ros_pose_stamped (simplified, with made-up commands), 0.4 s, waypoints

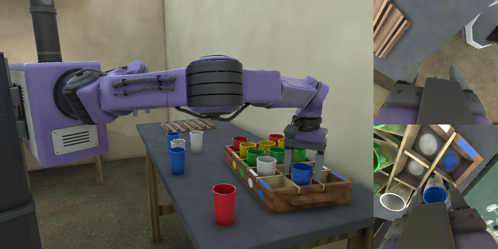R 513 -512 82, 0 0 -100, 26 -96 0, 62. L 512 334 129, 0 0 -100, -96 -26 0, 74. Base. Camera -138 -830 384, 61 75 -24, 77 -63 -3
right_pose: {position: {x: 0.5134, y: -0.5123, z: 0.0820}, orientation: {x: 0.991, y: 0.133, z: 0.002, w: 0.002}}
right_gripper: {position: 0.0621}
left_pose: {position: {x: 0.5117, y: 0.3336, z: 0.1286}, orientation: {x: -0.795, y: 0.606, z: -0.002, w: 0.000}}
left_gripper: {position: 0.0743}
base: {forward: 0.0000, left: 0.0000, turn_left: 0.000}

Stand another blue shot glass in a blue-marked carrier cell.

right_pose: {position: {x: 0.5134, y: -0.5123, z: 0.0820}, orientation: {x: 0.991, y: 0.131, z: 0.002, w: -0.001}}
right_gripper: {position: 0.0749}
left_pose: {position: {x: 0.5120, y: 0.3332, z: 0.1282}, orientation: {x: -0.799, y: 0.602, z: 0.002, w: 0.000}}
